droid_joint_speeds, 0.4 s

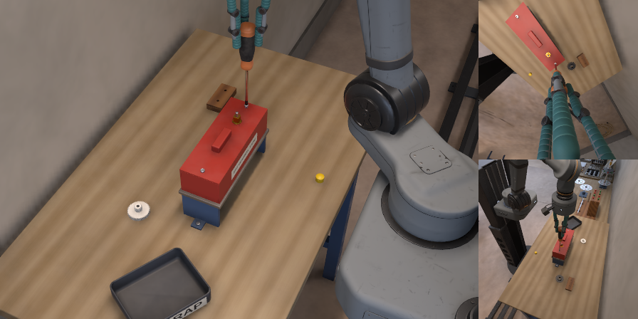R joints 40 -21 8 98 -26 88 -140, 469 -203 315, 0 0 -100, 100 8 0, 31. Torso joints 802. Base. Camera 70 694 1059, 28 -61 -74, -91 -42 0

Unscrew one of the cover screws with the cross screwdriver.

[-0.18, 0.27, -0.02, 0.00, 0.00, 0.02, 1.20, 0.85, 0.000, 0.000, 0.000, 0.000]
